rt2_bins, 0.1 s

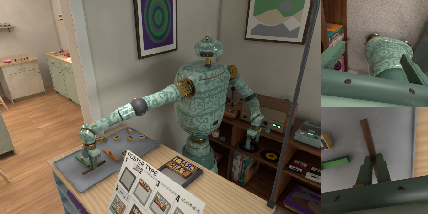R -48 -808 909, 1 -1 -100, 100 10 0, 11. L 331 207 762, 0 0 -100, 0 -100 0, 110. Base. Camera 962 -1146 1711, -70 57 -42, 65 76 -4

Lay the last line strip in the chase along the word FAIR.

0 139 137 133 128 129 114 255 128 128 128 128 128 128 0 128 128 128
